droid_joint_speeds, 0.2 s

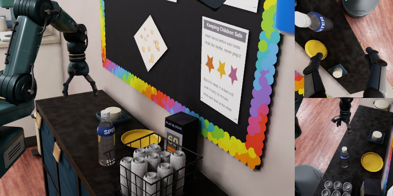R joints 30 -14 21 103 -4 59 -108, 476 -169 245, -8 -5 -100, -8 100 -4, 99, tips 0 -57 123, 10 56 124, -10 56 124. Torso joints 718. Camera -707 -556 709, 93 10 -36, 12 -99 1

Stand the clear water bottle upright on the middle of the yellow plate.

[-0.15, -0.05, 0.31, -0.21, -0.40, 0.23, -0.03, 0.12, 0.000, 0.000, 0.000, 0.000, -0.004, 0.000, 0.000, -0.004, 0.000, 0.000]
